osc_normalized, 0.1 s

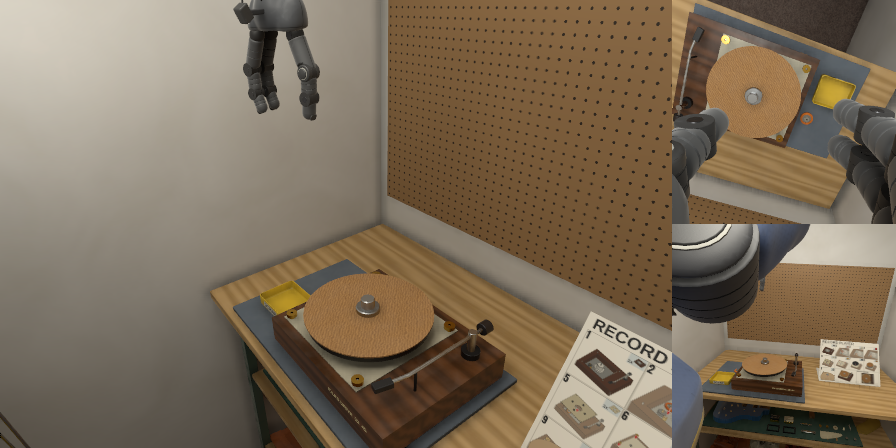R 680 -279 625, 0 0 -100, 0 100 0, 79, tips 0 -55 186, 15 47 185, -15 47 185. Base. Camera 121 -862 796, 67 58 -47, 63 -77 -5

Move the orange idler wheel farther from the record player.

[0.000, 0.000, 0.000, 0.000, 0.000, 0.000, 0.22, 0.000, 0.024, -0.002, 0.000, -0.014, -0.006, 0.000, -0.014, -0.006, 0.000, 0.000, 0.000]
